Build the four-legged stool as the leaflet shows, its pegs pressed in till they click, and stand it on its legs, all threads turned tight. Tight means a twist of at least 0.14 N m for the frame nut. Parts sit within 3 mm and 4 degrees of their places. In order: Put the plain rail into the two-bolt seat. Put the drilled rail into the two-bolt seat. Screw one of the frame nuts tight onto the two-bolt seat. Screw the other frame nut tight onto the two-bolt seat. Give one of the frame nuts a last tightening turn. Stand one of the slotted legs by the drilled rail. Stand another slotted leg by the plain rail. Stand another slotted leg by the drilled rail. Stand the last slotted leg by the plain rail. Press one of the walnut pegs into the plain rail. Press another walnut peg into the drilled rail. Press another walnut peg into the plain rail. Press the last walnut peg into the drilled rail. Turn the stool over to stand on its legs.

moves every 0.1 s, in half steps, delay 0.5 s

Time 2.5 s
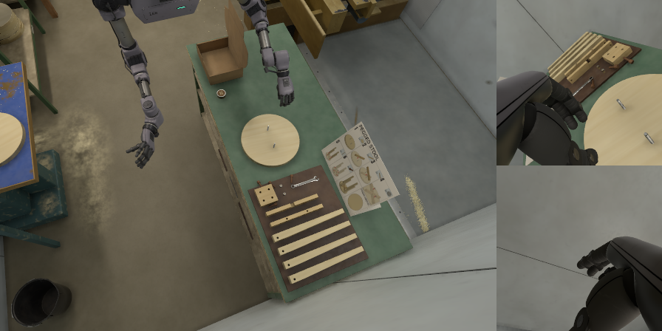C566 R384803395430507429568475431096t515488623i526605624m505606625r484606622l460602603e372788520 L559825494505599490475511596034t515478624i523428626m505429625r487428622l467428609e519765596

R472436566482500562500
R478434569481498563500
R482432570479498565500
R490432573479494565500
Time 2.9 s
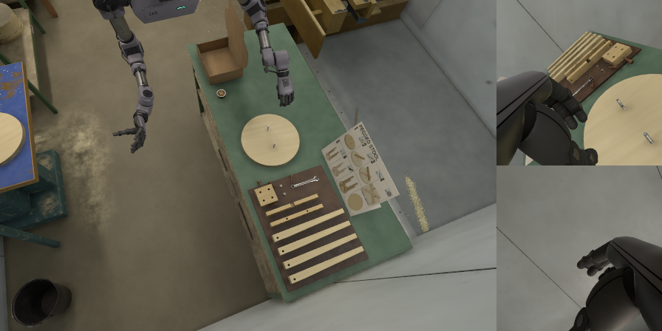C566 R376788408441465427577502436096t515488623i526605624m505606625r484606622l460602603e366787535 L559825494505599490475511596034t515478624i523428626m505429625r487428622l467428609e519765596

R496434576479492562500
R504434579476490559500
R510434582475486558500
R516436582475486558500
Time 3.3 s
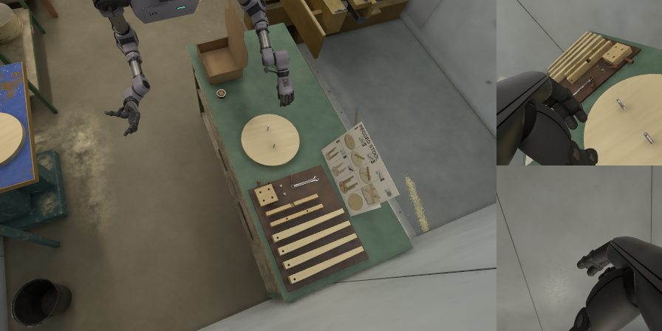C566 R372773423467434433571530436096t515488623i526605624m505606625r484606622l460602603e358783549 L559825494505599490475511596034t515478624i523428626m505429625r487428622l467428609e519765596

R517444572478488552500
R511470540485492528500
L501500499
hold
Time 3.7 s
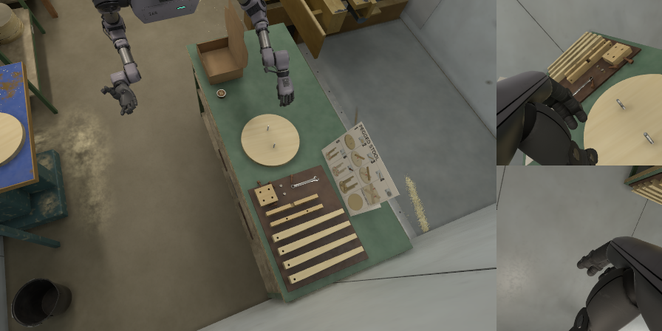C566 R374758440507418444557550434096t515488623i526605624m505606625r484606622l460602603e343774562 L559825494505599490475511596034t515478624i523428626m505429625r487428622l467428609e519765596

hold
hold
hold
B502499501
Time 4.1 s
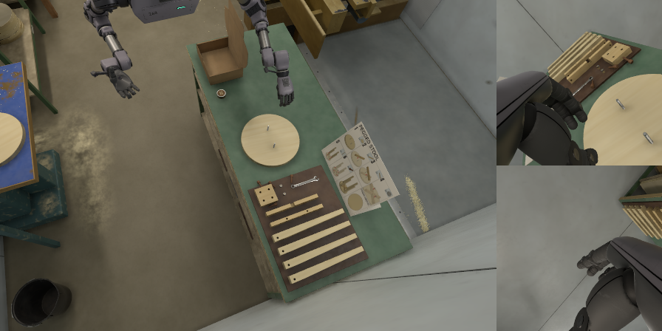C566 R377748453536418456546557432096t515488623i526605624m505606625r484606622l460602603e325761568 L559825494505599490475511596034t515478624i523428626m505429625r487428622l467428609e519765596

B507497503
B515495506
B522492508
B528490510
B534487513
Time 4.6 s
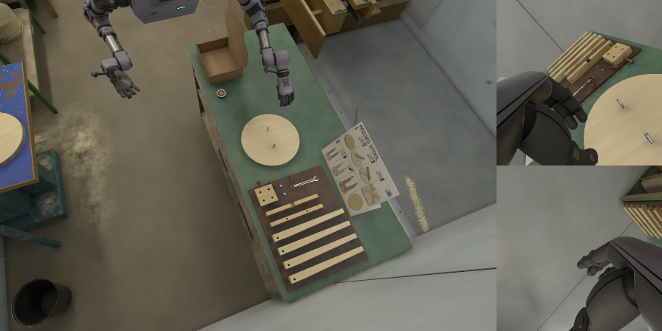C566 R377748453535417456546556431096t515488623i526605624m505606625r484606622l460602603e325761568 L559825494505599490475511596034t515478624i523428626m505429625r487428622l467428609e519765596

B539485516
B546483518
B551482519
B554481521
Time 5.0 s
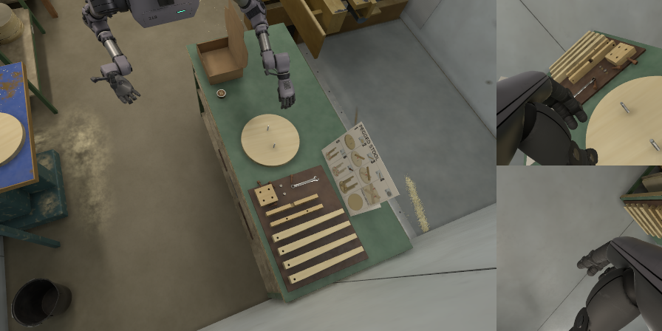C566 R380748444536417457548556432096t515488623i526605624m505606625r484606622l460602603e325761560 L560825489505599490473511596034t515478624i523428626m505429625r487428622l467428609e518765591

B558480523
B560479524
B564477525
B566476525
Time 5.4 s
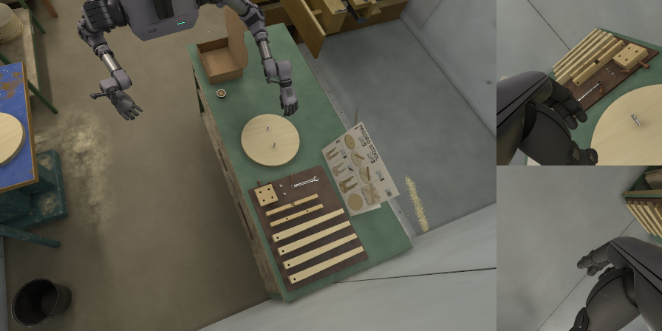C566 R385748423538417459551556435096t515488623i526605624m505606625r484606622l460602603e325761537 L563825476506599490468512594034t515478624i523428626m505429625r487428622l467428609e517765577

B566476525
B567477526
B566477526
B564477525
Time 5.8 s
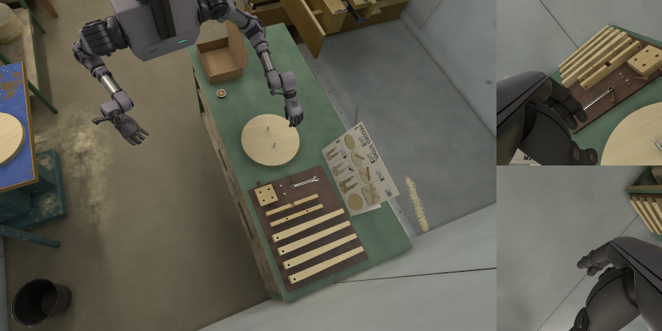C566 R396748394541417462555556438096t515488623i526605624m505606625r484606622l460602603e327761505 L570825460506599490462511592034t515478624i523428626m505429625r487428622l467428609e516765558

B563477524
B560479523
B558480523
B553481521
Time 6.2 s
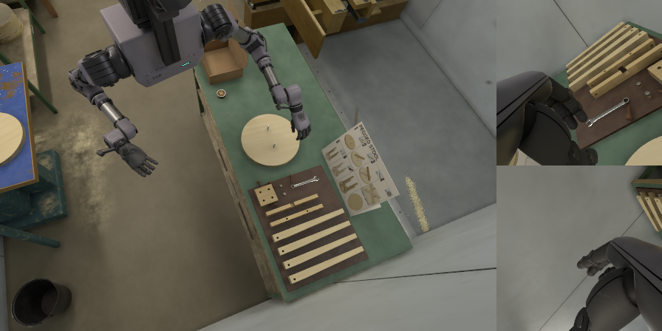C566 R410748361544417465560556443096t515488623i526605624m505606625r484606622l460602603e333761466 L578825440507599491455512588034t515478624i523428626m505429625r487428622l467428609e517765534

B548483518
B543484517
B538486515
B532488512
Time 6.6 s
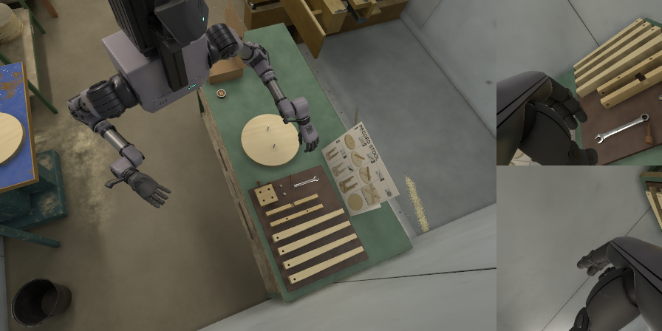C566 R425748332546417469564556448096t515488623i526605624m505606625r484606622l460602603e341761431 L587825424508599491448511585034t515478624i523428626m505429625r487428622l467428609e519765512

B527490510
B520493508
B513495505
hold
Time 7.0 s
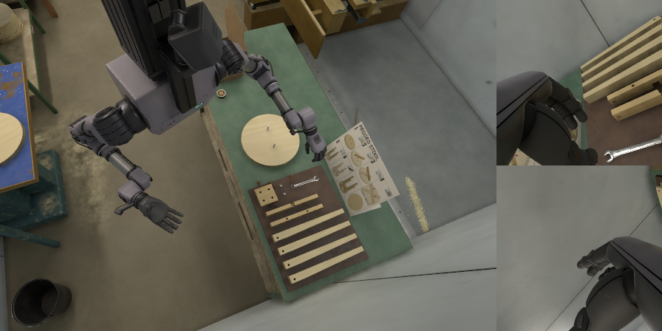C566 R439748310548417471567556451096t515488623i526605624m505606625r484606622l460602603e349761403 L595825411508599492444512582034t515478624i523428626m505429625r487428622l467428609e522765495

hold
hold
hold
hold
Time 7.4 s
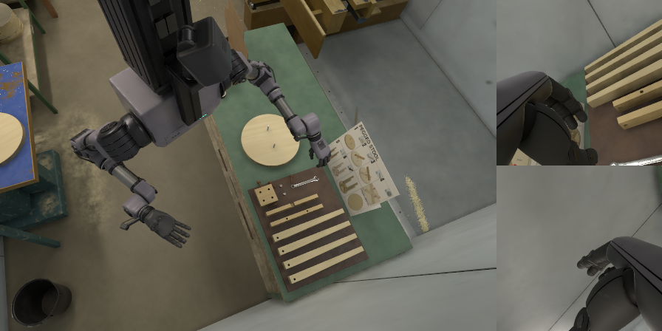C566 R446748300549417473569556453096t515488623i526605624m505606625r484606622l460602603e354761388 L599825405508599492441511580034t515478624i523428626m505429625r487428622l467428609e524765486

hold
L489532466501508501500
L477566430503518503500
L469578410504522504500
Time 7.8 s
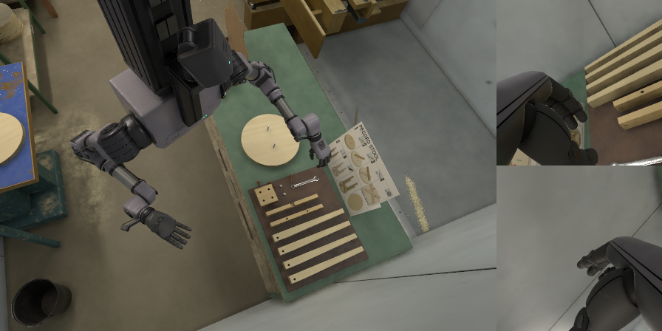C566 R446748299549417473569556453096t515488623i526605624m505606625r484606622l460602603e355761387 L599825405508599492441511580034t515478624i523428626m505429625r487428622l467428609e524765485

L473574418506522503500
L474572416506522503500
L473574415507524504500
L472574413507526504500
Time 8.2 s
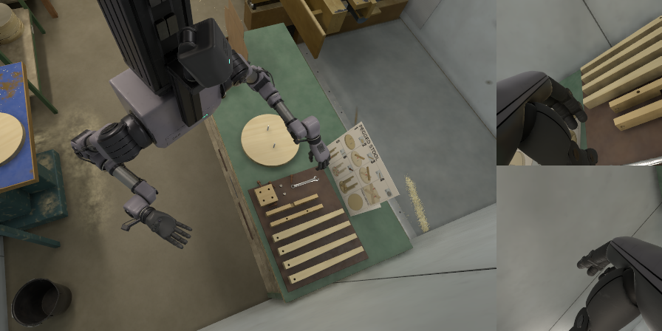C566 R446749300549417472569556453096t515488623i526605624m505606625r484606622l460602603e355761387 L597830400507599493445510583034t515478624i523428626m505429625r487428622l467428609e523769481

L474572422507524504500
L480572442506516503500
L489566469503508500500
L494540491
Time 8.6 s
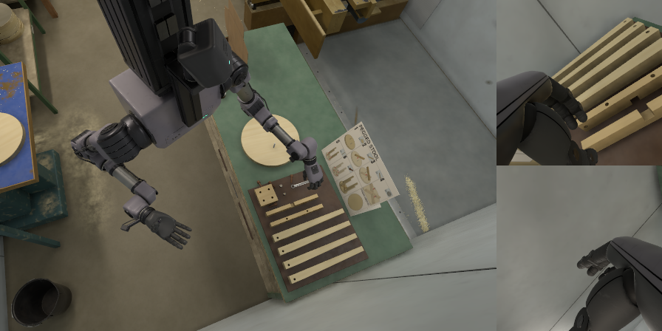C566 R446748299549417472569556453096t515488623i526605624m505606625r484606622l460602603e355761387 L591847381503600496460505591034t515478624i523428626m505429625r487428622l467428609e517782455

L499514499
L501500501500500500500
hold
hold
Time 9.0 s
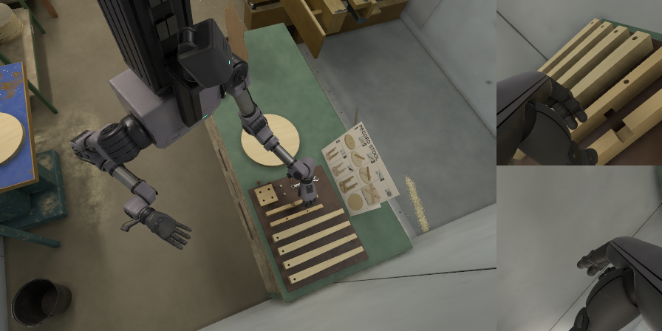C566 R446748299549417473569556453096t515488623i526605624m505606625r484606622l460602603e355761387 L586863366500600500474500596034t515478624i523428626m505429625r487428622l467428609e519784432

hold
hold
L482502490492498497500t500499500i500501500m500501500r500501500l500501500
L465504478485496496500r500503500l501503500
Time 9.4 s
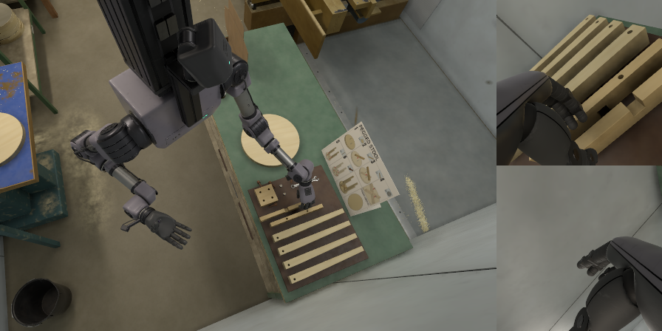C566 R446748299549417473569556453096t515488623i526605624m505606625r484606622l460602603e355761387 L586867366500600500475500597034t515478624i523428626m505429625r487428622l467428609e520783428

L457504475482494493500t500492498i500504499m500502499r500503500
L459502473482494493500t500499500i500502500m500501500r500501500l500501500
L461504474480496494500t500497500i500502500m500501500r500501500l500501500
L464504474480496494500t500492498i500505499m500503499
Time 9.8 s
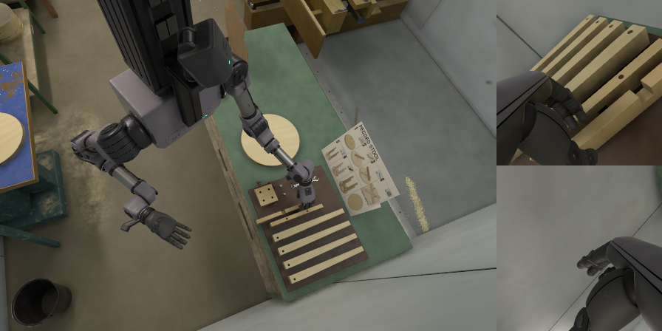C566 R446748299549417473569556453096t515488623i526605624m505606625r484606622l460602603e355761386 L586867366501600499474501597034t515478624i523428626m505429625r487428622l467428609e520783428

L476502484t499500500i500501500m500500501
Li500499500m500500501
Lt500505502
L501500501
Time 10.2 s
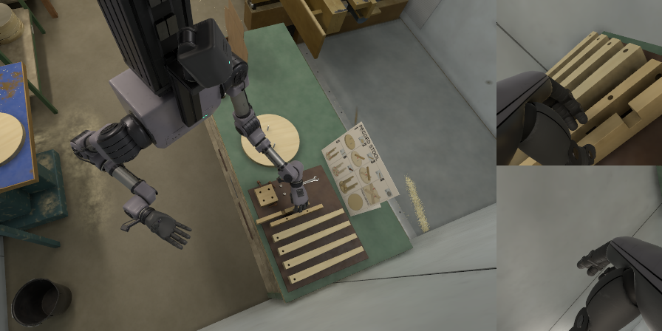C566 R446748299549417473569556453096t515488623i526605624m505606625r484606622l460602603e355761386 L577867359506599486471515594028t515474624i522431625m505431625r487430622l467430609e511786431

L499504501500498500500
L499516501
L499530501
L500530500499500499500
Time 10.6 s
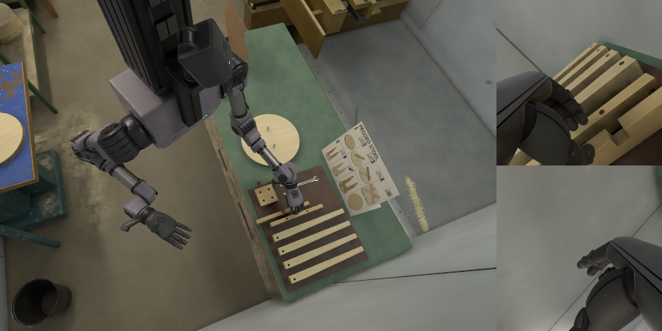C566 R446748299549417473569556453096t515488623i526605624m505606625r484606622l460602603e355761387 L573868356508598479470522593026t515473624i522432625m505431626r487431622l467431609e507787431

L501524501
L500522500
L500520500
L497514500
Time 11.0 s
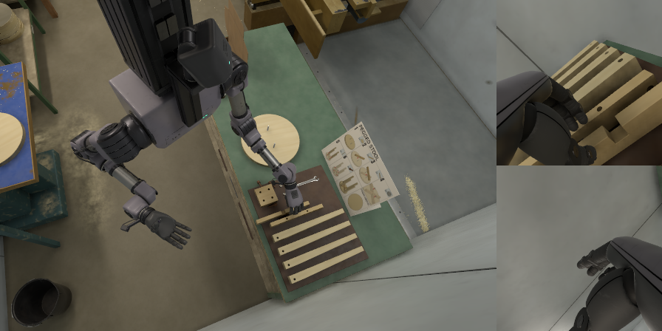C566 R446748299549417473569556453096t515488623i526605624m505606625r484606622l460602603e355761387 L572870357508598479469522592028t515474625i522432625m505431626r487431622l467431609e507787431

Lm500499500
L500502500
hold
Lm500499500
